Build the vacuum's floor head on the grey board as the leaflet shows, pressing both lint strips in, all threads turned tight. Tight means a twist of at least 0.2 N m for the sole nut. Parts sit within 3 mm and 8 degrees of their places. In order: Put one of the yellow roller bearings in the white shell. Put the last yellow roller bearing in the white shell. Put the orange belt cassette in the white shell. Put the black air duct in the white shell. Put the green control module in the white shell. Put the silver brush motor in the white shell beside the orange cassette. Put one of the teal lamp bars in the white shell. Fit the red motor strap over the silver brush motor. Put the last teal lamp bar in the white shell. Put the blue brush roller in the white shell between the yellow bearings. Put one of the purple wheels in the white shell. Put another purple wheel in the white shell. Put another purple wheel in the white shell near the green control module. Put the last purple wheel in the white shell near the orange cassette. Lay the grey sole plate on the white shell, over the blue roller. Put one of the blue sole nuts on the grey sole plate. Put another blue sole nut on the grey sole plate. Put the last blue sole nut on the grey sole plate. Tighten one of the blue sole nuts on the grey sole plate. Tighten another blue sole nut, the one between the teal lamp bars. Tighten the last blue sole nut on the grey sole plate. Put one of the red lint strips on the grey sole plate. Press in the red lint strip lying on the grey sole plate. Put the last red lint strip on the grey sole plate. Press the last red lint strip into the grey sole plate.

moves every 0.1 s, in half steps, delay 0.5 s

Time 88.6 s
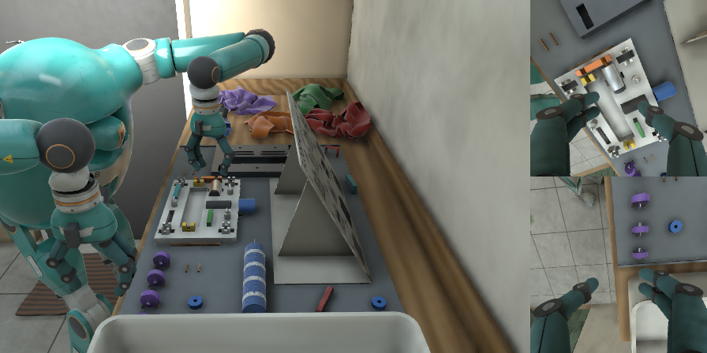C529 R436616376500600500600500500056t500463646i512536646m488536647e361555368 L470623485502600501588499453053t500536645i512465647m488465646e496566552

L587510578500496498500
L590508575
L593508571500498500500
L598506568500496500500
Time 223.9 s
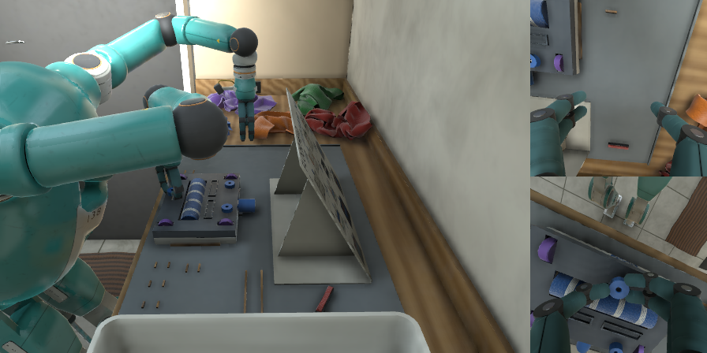C529 R445635471500600500451500587016t500482629i512515631m488515630e475565403 L488616530500600500492500600090t500554646i512448647m488447647e428559577

R500508500498454500500
R500506500500462502500
R500504500500474502500
R500504500500486500500
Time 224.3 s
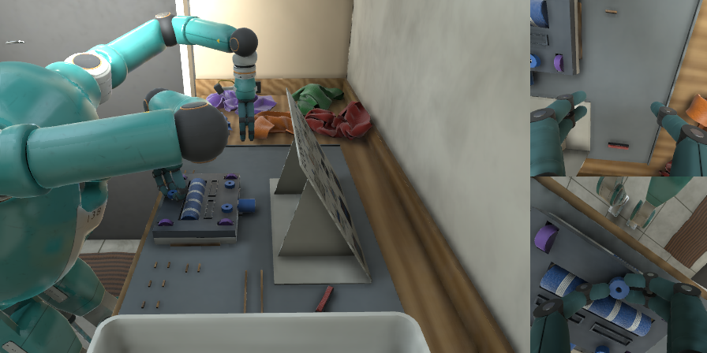C529 R444636471500600501435500576016t500482629i512515631m488515630e475566404 L488616530500600500492500600090t500554646i512448647m488447647e428559577

hold
hold
R498502500500508500500t500505498m500497499
R498504500500522500500t500507497i500494497m500495498
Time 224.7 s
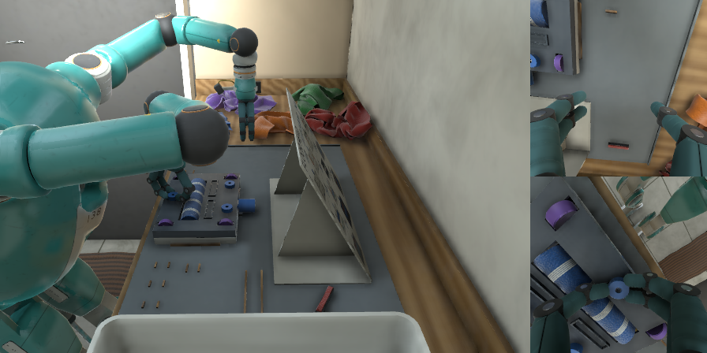C529 R445638471500600500414500551016t500481629i512514630m488514630e475568404 L488616530500600500492500600090t500554646i512448647m488447647e428559577

R498504500500558500500e500494502
R498502502500596500500
R500502502500612500500
R500502502500614500500
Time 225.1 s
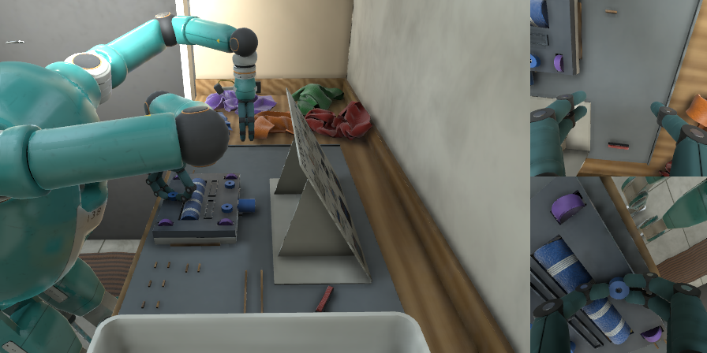C529 R445638471500600500411500545016t500481629i512514630m488514630e475568404 L488616530500600500492500600090t500554646i512448647m488447647e428559577

R500502502500616498500e500496502
R500502502500616498500
R500502502500616500500e500494502
R500502502502616500500
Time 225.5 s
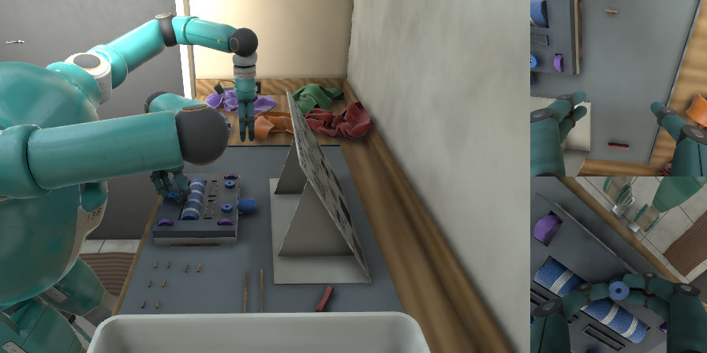C529 R445638471500600500437500578015t500482629i512513629m488514630e475567404 L488616530500600500492500600090t500554646i512448647m488447647e428559577

R500502502502616498500
R500502502500616500500e500496502
R500502502500616500500
R500502502500616500500
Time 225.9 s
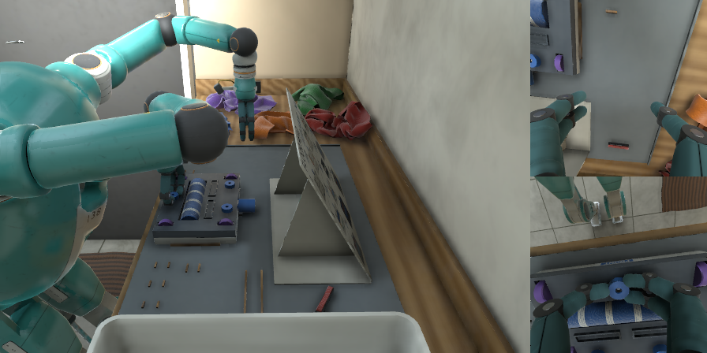C529 R444638471500600500517500599015t500482629i512513629m488514630e475567404 L488616530501600500492500600090t500554646i512448647m488447647e428559577

R500502502500616500500
R500502500500616500500e500496500
R502502500500616498500
R502502500500608498500
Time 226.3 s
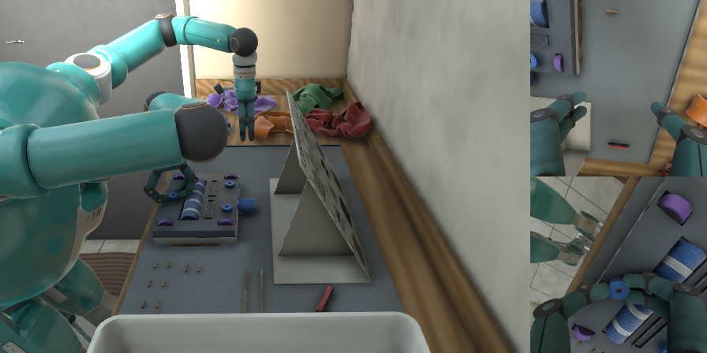C529 R444638471500600500586500552015t500482629i512513629m488514630e475566404 L488616530500600500492500600090t500554646i512448647m488447647e428559577

R500502500500568500500
R500502500500526500500
hold
hold
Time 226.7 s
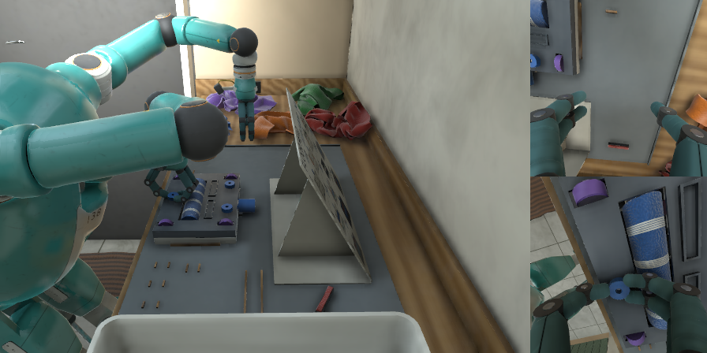C529 R444638471500600500595500469015t500482629i512513630m488514630e475565404 L488616530500600500492500600090t500554646i512448647m488447647e428559577

Rt500505498i500496498m500496498
Rt500502499i500499499m500499499
Rt500499500i500501500m500501500
Rt500498500i500502500m500502500
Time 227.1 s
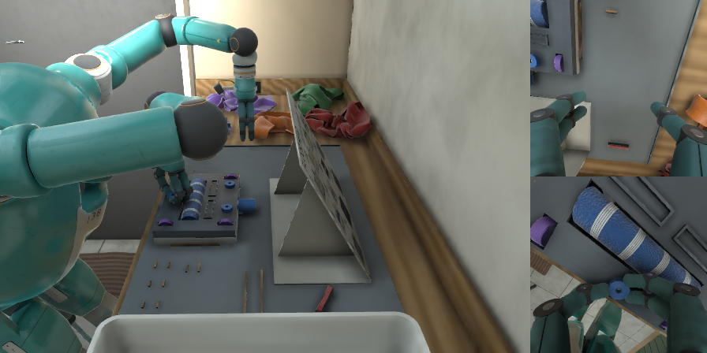C529 R444638471500600500568500426015t500482629i512514630m488514630e475565404 L488616530500600500492500600090t500554646i512448647m488447647e428559577

Rt500496500i500503500m500503500
Rt500496500i500504500m500504500
Rt500495500i500507500m500507500
Rt500498501i500505501m500505501
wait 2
Ri500501500
R500498500
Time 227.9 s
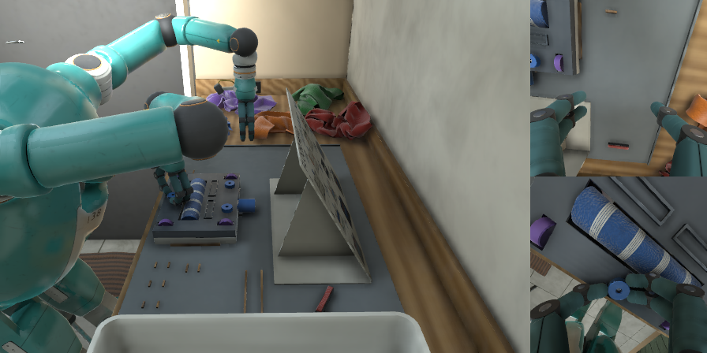C529 R444638471500600500567500426022t500478629i512517630m488518630e475565404 L488616530500600500492500600090t500554646i512448647m488447647e428559577

hold
R502498500
hold
hold
hold
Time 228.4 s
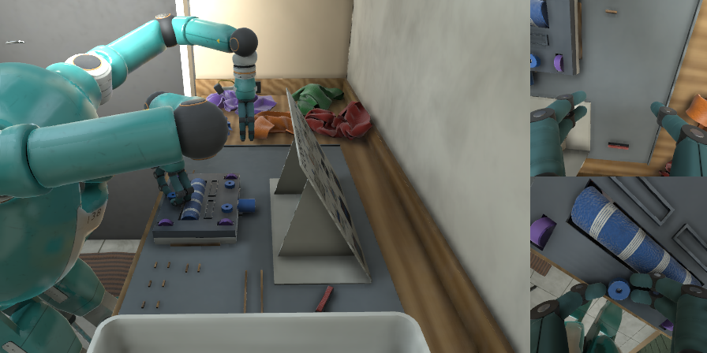C529 R444638471500600500567500426029t500476630i512522630m488522631e475565404 L488616530500600500492500600090t500554646i512448647m488447647e428559577

R500476500500498500500e496476499 L500484498t500491500i500507500m500508500
R501446496500494500500e496462491 L498468491500502500500t500488500i500511500m500512500
R503418484500484500500e498456473 L493466468500510500500i500511500m500512500
R508406465500472502500e496450454 L486474442500516500500t500494500i500511500m500512500
R516412434500458502500e496458423 L482480420500520500500t500496500i500512500m500512500
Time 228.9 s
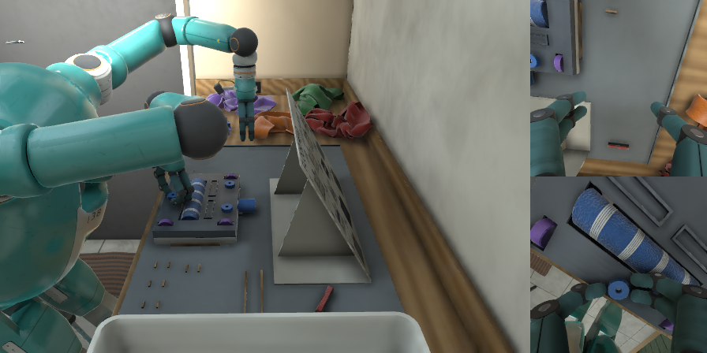C529 R445638471500600500567500426029t500476630i512522630m488522631e475565404 L488616530500600500492500600090t500554646i512448647m488447647e428559577

R524432409500450500500e496476397 L479488407500522502500t500496500i500512500m500512500
R528462389500446502500e491496379 L478500403500524502500t500491500i500512500m500512500
R532480382500442502500 L479502406500524500500t500489500i500506500m500505500
R530494378498440502500 L479518409500524502500t500488500i500506500m500505500
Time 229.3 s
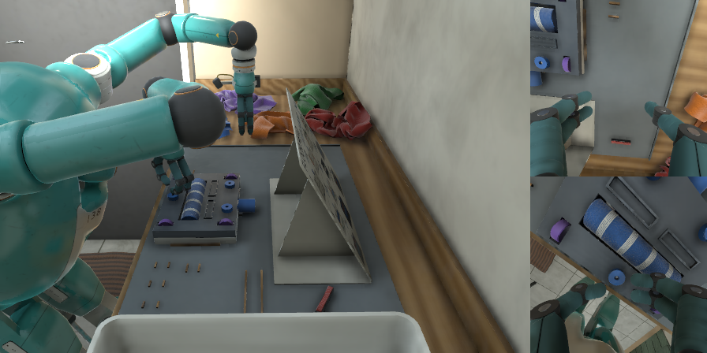C529 R445627470500600500572500430029t500476630i512522630m488522631e474558402 L487611527501600500495500600070t500544646i512457647m488457647e430558576

R530496378498440500500 L481526416500522500500t500498499i500504499
R530500380498440500500 L484542431500518500500t500495498i500508498m500508499
R530502378498438500500 L489552448500514500500t500497499i500502499m500501499
R530502380498438502500 L492554470498510502500t500492499i500504499m500503499
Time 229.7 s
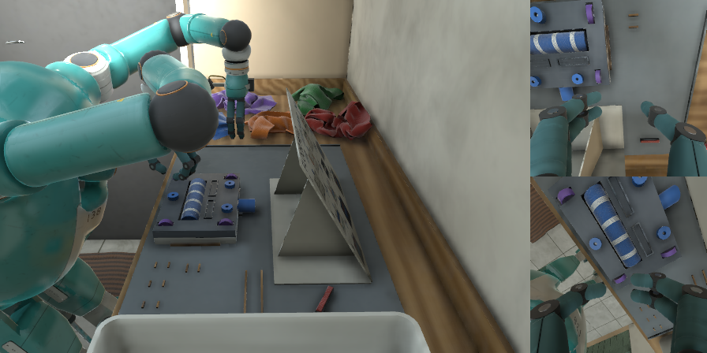C529 R450612451500600501592500460029t500476630i512522630m488522631e473552380 L483608508501600500511500599051t500539646i512470647m488471647e440558569

R530500380498440502500 L495550487498508502500t500499501i500498501m500498501e508520493
R529502384500442500500 L497540495t500499500i500501500m500501500
R528506389500444500500 L500530498500502500500t500501501i500497501m500498501
R525510403498450500500 L500522500m500499500
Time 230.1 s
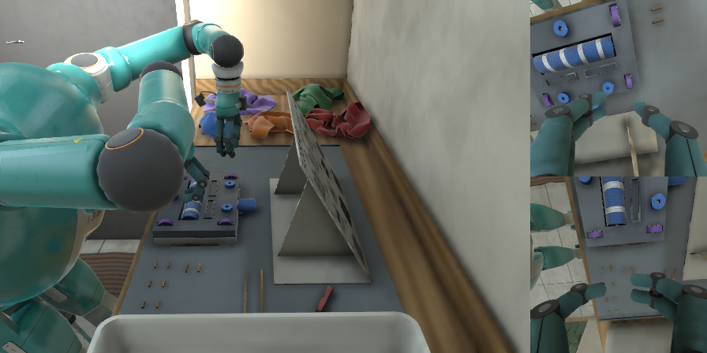C529 R458611424500600501600500504029t500476630i512522630m488522631e465556350 L480614490500600501527499596036t500530645i512477646m488476647e453562559

R521512421498458500500 L500516500
R514520446498470500500 L500510502i500499500
R509522467500482500500 L500506500
R503514484500490500500
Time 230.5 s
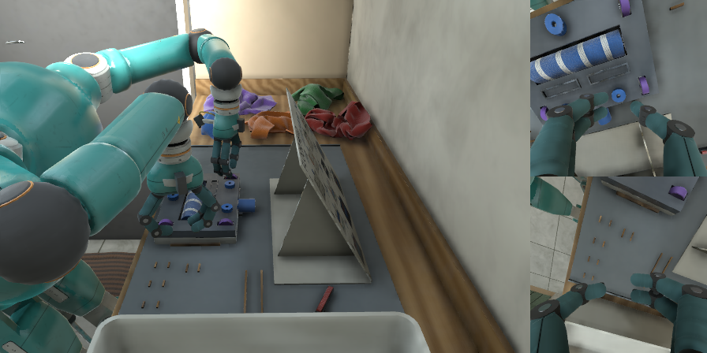C529 R465611398500600501588500547029t500476630i512522630m488522631e445559326 L479625485500600500533500594031t500525645i512478646m488477646e456567557

hold
hold
hold
hold
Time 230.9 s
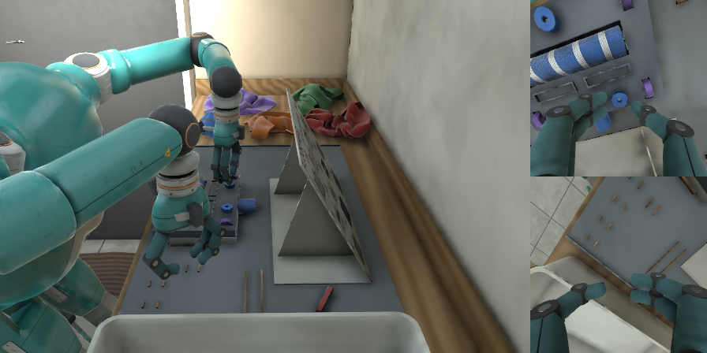C529 R470614381500600500570500572029t500476630i512522630m488522631e431558317 L478629485499600500534500594032t500525646i512476647m488476647e456569556

L501504504500486500500
L503508507500470500500
L501514504500464500500
L500518502500466500500
L500518500500472500500
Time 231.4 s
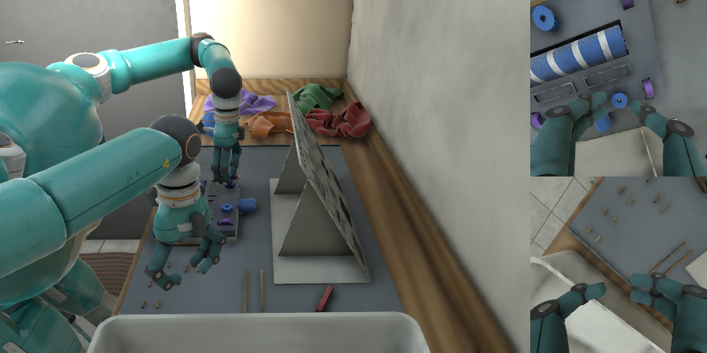C529 R470616379500600500566500575029t500476630i512522630m488522631e429558316 L479629485499600500534500594032t500525646i512476647m488476647e456569556

L500516500500480500500
L500514500500488500500
L500510500
hold
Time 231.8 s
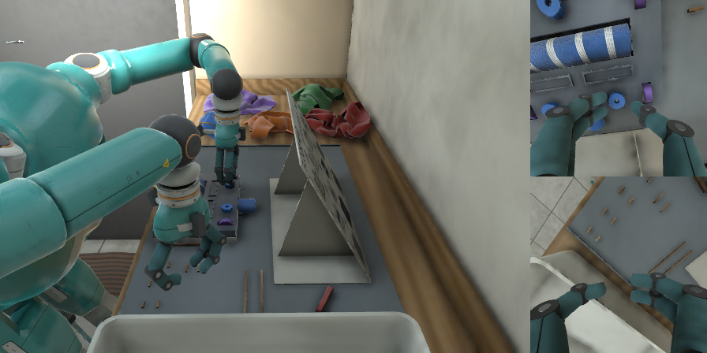C529 R470616379500600500566500575029t500476630i512522630m488522631e429558316 L479631486500600500516500599032t500525646i512476647m488476647e455570557

hold
L500500500500502500500t500495500i500505500m500505500
L500498500
L500498500500504500500t500495500i500505500m500505500
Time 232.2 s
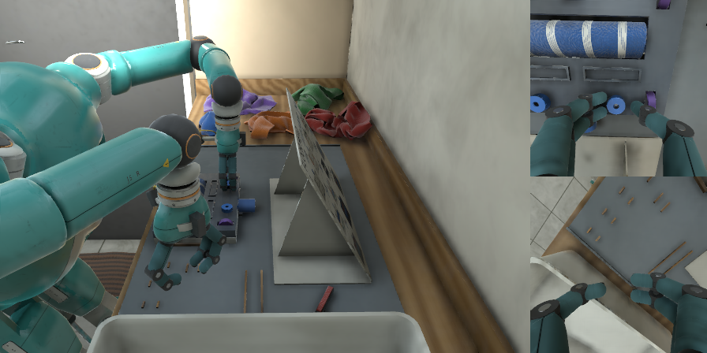C529 R470616379500600500566500575029t500476630i512522630m488522631e429558316 L479634486500600500500500600032t500525646i512476647m488476647e455572557

L500498500500506500500t500495500i500505500m500505500
L500498500500510500500t500495500i500505500m500505500
L500498500500524500500t500495500i500502500m500501500
L502500500500562500500t500495500i500500499m500499500e500496500
L502500500498598500500t500496498i500505498m500504498
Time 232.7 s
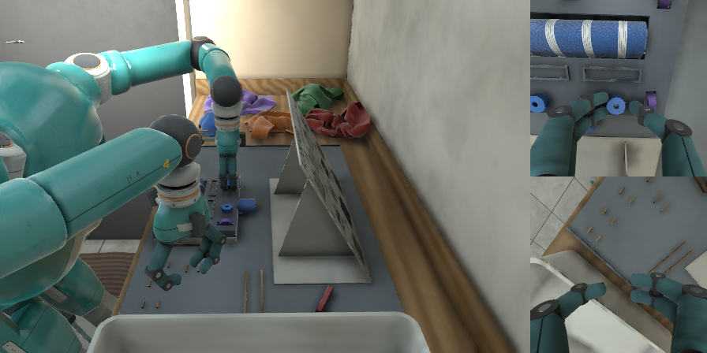C529 R470616379500600500566500575029t500476630i512522630m488522631e429558316 L479634486500600500501500600026t500522645i512479647m488479647e456572557

L500500498498612500500t500492496i500509497m500509497
L500500498500616500500t500488494i500513496m500513495
L500500500500618498500i500511496m500512496e503496497
L500500500498616498500i500510497
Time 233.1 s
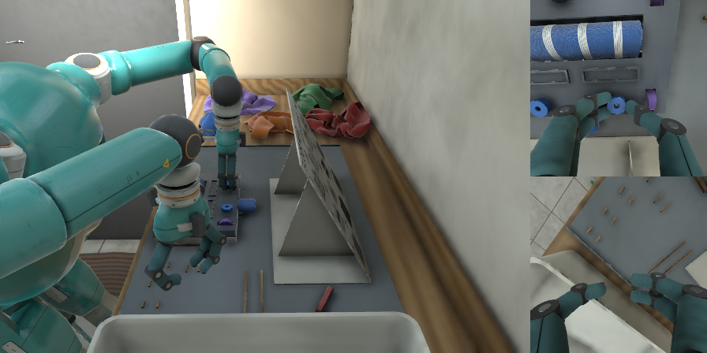C529 R470616379500600500566500575029t500476630i512522630m488522631e429558316 L479634486500600500511500599018t500517646i512482647m488482647e456572557

L500498500498616500500m500510497
L500498500500618500500i500509497
L500500500500616498500e500496498
L498500500498618498500
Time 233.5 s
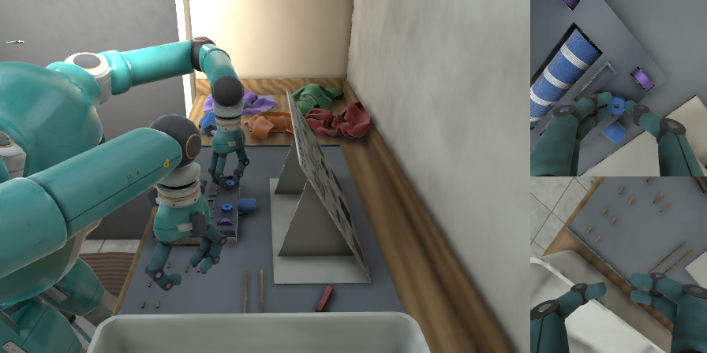C529 R470616379500600500566500575029t500476630i512522630m488522631e429558316 L479634485499600500579500562016t500516645i512484646m488483646e456572557

L498500502498618498500
L500500502500618500500
L500500502500618498500
L500500502498618498500e497496503
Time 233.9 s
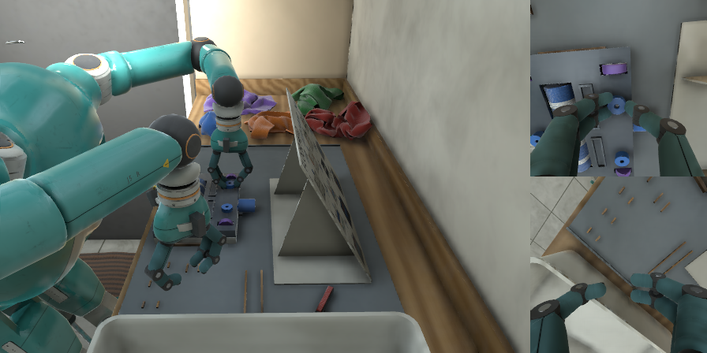C529 R470616379500600500566500575029t500476630i512522630m488522631e429559316 L479634485499600500598501478015t500516645i512484646m488484646e456572556

L500498502498616500500
L500498502500616500500
L500500502498616498500
L499500504498618498500e497496503
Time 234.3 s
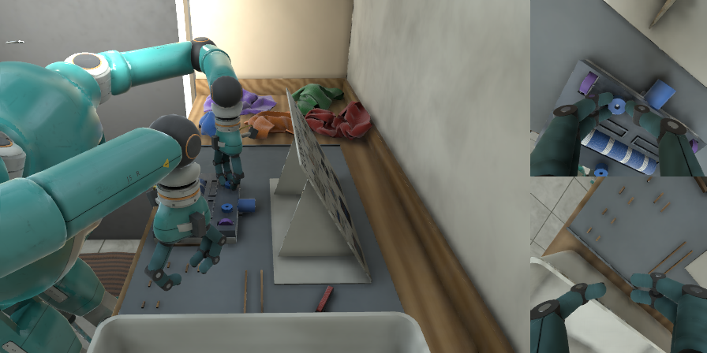C529 R470616379500600500566500575029t500476630i512522630m488522631e429558316 L479634485500600500545500411015t500517645i512485646m488484646e456572556

L499500504498618498500
L499500504500616498500
L501498504500616500500
L501500504500618500500e500496500
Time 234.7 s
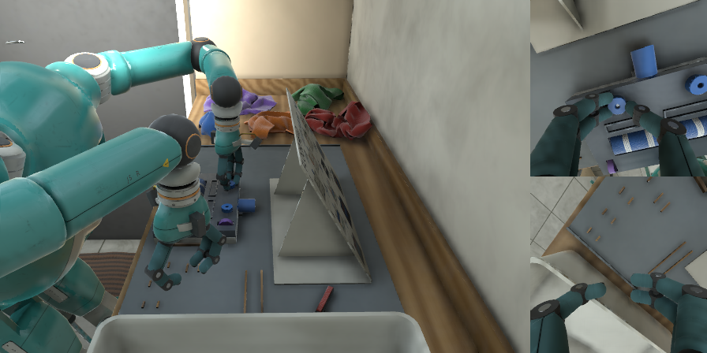C529 R470616379500600500566500575029t500476630i512522630m488522631e429558316 L479634485500600500459500409015t500517645i512485646m488484646e456572556

L501500504498618500500
L501498504498618498500
L502500502500616498500
L502500502500608498500e500496498
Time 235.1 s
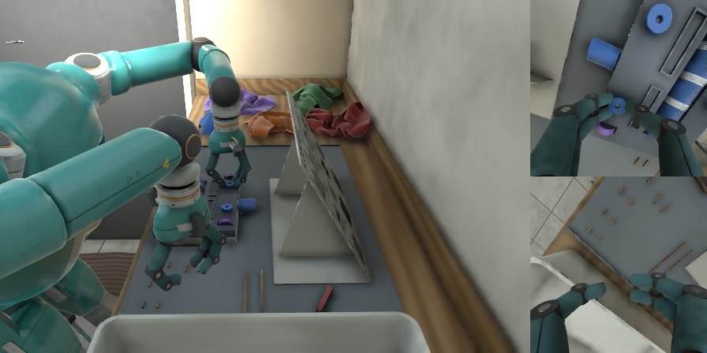C529 R470616379500600500566500575029t500476630i512522630m488522631e429558316 L478634485501600500404500473015t500517645i512485646m488485646e456572557

L502498502500568500500
L502498502500524500500
L500500502500504500500
hold
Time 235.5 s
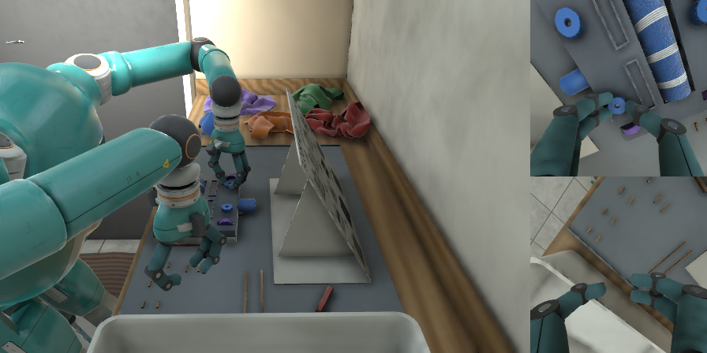C529 R470616379500600500566500575029t500476630i512522630m488522631e429559316 L478634485500600499419500558015t500516645i512484646m488484646e455573557

Lt500491497i500507498m500507498
L500498500t500497499i500502499m500503499
L500498500502496500500t500501500i500499500m500499500
L500498500500490500500t500502500i500498500m500498500
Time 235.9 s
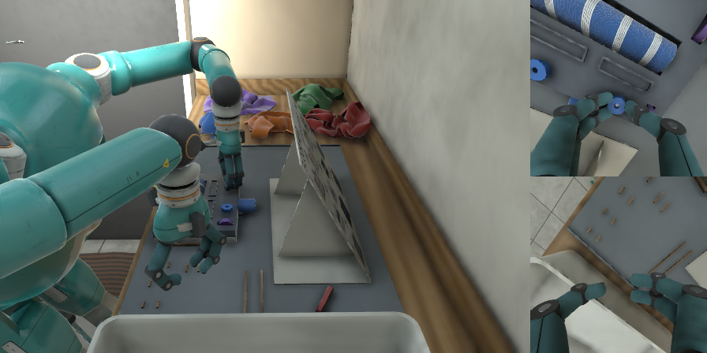C529 R470616379500600500566500575029t500476630i512522630m488522631e429558316 L479634486500600500459500591015t500516645i512484646m488484646e455572557

L500496500500478500500t500503500i500497500m500497500
L500496500500442500500t500504500i500496500m500496500
L498496500500404502500t500505500i500495500m500495500
L498498500500386502500t500504500m500497500
L498500498502384502500t500503500i500498500e503496495
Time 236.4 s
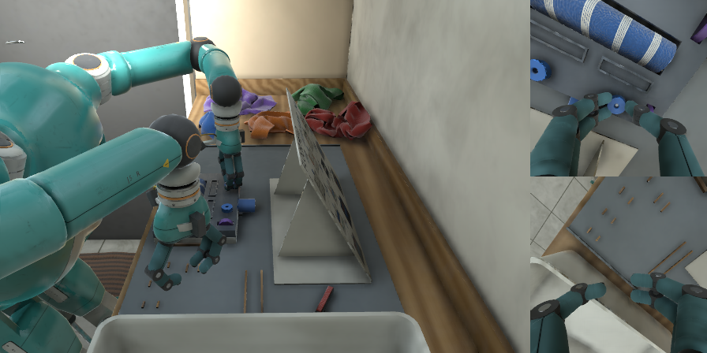C529 R470616379500600500566500575029t500476630i512522630m488522631e429558316 L479634486500600500458500591017t500517645i512483647m488483647e456572557

L499500496502382502500
L500500498502382500500
L500500500500382500500
L500500498500382500500e500496500
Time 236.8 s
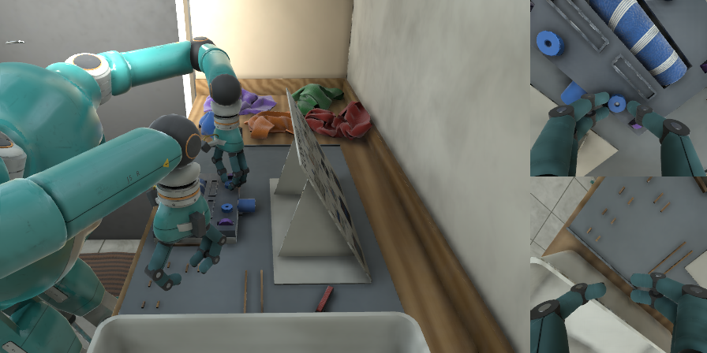C529 R470616379500600500566500575029t500476630i512522630m488522631e429558316 L478633486500600500424500565026t500521645i512478647m488479647e455572557

L500500498500382502500
L502500498502382502500
L502500498502382500500
L502500498502384500500e503494497
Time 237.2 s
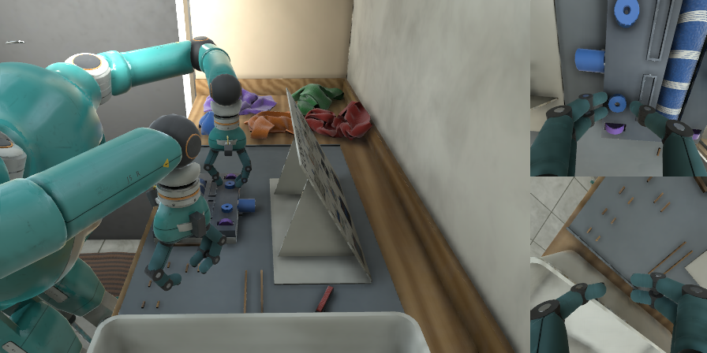C529 R470616379500600500566500575029t500476630i512522630m488522631e429558316 L478633485500600500401500483030t500524645i512476647m488477647e456572557

L502500500500384500500
L502500500500382500500
L502500502500382502500
L502500502500382502500
